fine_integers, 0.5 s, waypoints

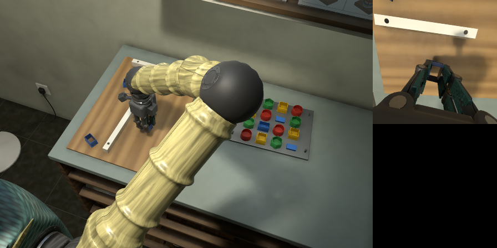R 620 -138 70, 1 1 -100, 97 -25 1, 27. Base. Camera -14 -488 1091, 54 17 -82, 31 -95 1
62014,-13795,7039,24826,19224,213,2653,0,0,0

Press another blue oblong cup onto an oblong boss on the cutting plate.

72851,-28276,9325,23616,20600,160,2498,-5,0,2
